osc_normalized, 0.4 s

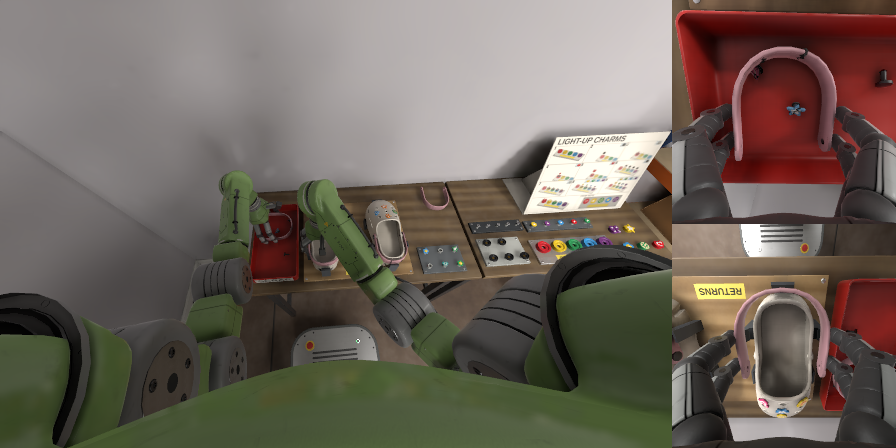R 410 8 111, 0 0 -100, -1 100 0, 98, tips 19 -59 147, 18 56 147, -18 56 147, -18 -59 146. L 547 207 16, 0 -17 -98, -100 2 0, 111, tips 19 64 147, 18 -63 147, -18 -63 146, -18 63 147. Base. Head -5 60. Camera 100 -5 776, 50 -4 -87, -9 -100 0

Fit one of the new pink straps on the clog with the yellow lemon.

[-0.001, -0.004, -0.002, 0.000, 0.000, 0.000, -0.33, 0.000, 0.000, 0.000, 0.000, 0.000, 0.000, 0.000, 0.000, 0.000, 0.000, 0.000, 0.000, -0.002, -0.009, 0.008, 0.000, 0.000, 0.000, -0.79, 0.000, 0.014, 0.000, 0.000, -0.014, 0.001, 0.000, -0.008, 0.001, 0.000, 0.013, 0.000, 0.000, 0.000, 0.000, 0.000, 0.000]
